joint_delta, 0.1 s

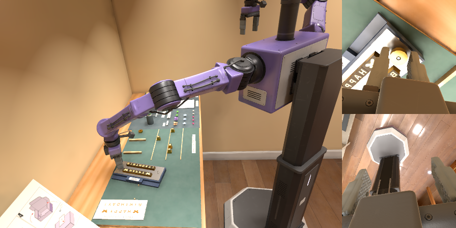R joints 152 50 65 110 -1 -127 101, 376 -196 498, 0 0 -100, 0 -100 0, 94. L joints 110 83 31 62 95 67 -155, 364 696 56, 0 0 -100, 96 -29 0, 30. Torso joints 827. Base. Camera -430 838 729, 75 -43 -50, -55 -83 -11

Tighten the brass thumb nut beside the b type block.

L508503498502494504730500 B500500500
